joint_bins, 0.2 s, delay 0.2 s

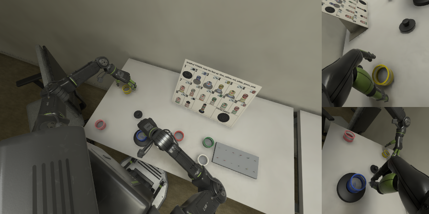R joints 39 23 -67 128 43 -68 10, 287 81 124, 3 16 -99, 23 96 16, 0, tips 15 39 124, 17 50 125, 7 45 63, -10 42 56, -22 42 51. L joints 33 61 -36 74 101 -69 -72, 468 396 53, 1 0 -100, -41 91 0, 96, tips 15 12 123, 24 -106 124, 6 -106 125, -10 -40 66, -21 -39 60. Torso joints 460. Base. Camera 161 -123 877, 35 26 -90, 59 -81 0

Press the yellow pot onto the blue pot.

128 127 127 127 128 129 127 0 128 128 128 128 128 128 128 128 128 128 128 128 128 128 128 128 128 128 128 128 128 128 255 128 128 128 128 128 128 128 128 128 128 128 128 128 128 128 128 128 128 128
